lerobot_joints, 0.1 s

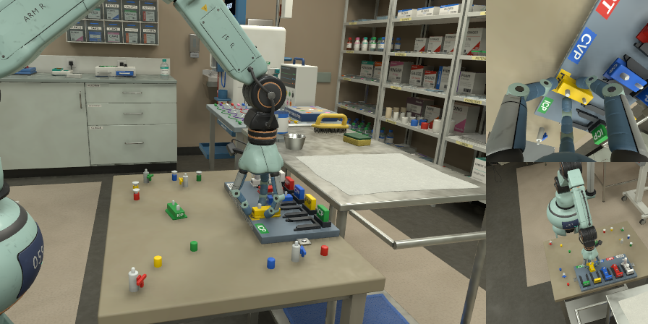R joints -1 37 96 1 39 -1, 522 14 34, 2 2 -100, 100 1 2, 34, tips 0 -25 146, 22 12 147, -21 12 146. Torso joints 291. Base. Camera 262 -757 374, 26 92 -28, 96 -26 4
{"j1.pos": -1.0, "j2.pos": 36.6, "j3.pos": 96.3, "j4.pos": 1.5, "j5.pos": 39.2, "j6.pos": -0.5, "grip.pos": 24, "thumb_x.pos": 0.0, "thumb_y.pos": -24.7, "thumb_z.pos": 146.1, "index_x.pos": 21.8, "index_y.pos": 12.3, "index_z.pos": 146.6, "middle_x.pos": -21.4, "middle_y.pos": 12.1, "middle_z.pos": 146.3, "t1.pos": 291.4, "forward.pos": 0.0, "left.pos": 0.0, "turn_left.pos": 0.0}

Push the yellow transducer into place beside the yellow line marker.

{"j1.pos": -1.4, "j2.pos": 34.2, "j3.pos": 101.1, "j4.pos": -0.1, "j5.pos": 30.0, "j6.pos": 1.3, "grip.pos": 24, "thumb_x.pos": 0.0, "thumb_y.pos": -24.9, "thumb_z.pos": 146.1, "index_x.pos": 22.0, "index_y.pos": 12.3, "index_z.pos": 146.6, "middle_x.pos": -21.2, "middle_y.pos": 11.9, "middle_z.pos": 146.3, "t1.pos": 291.4, "forward.pos": 0.2, "left.pos": 0.0, "turn_left.pos": 0.0}
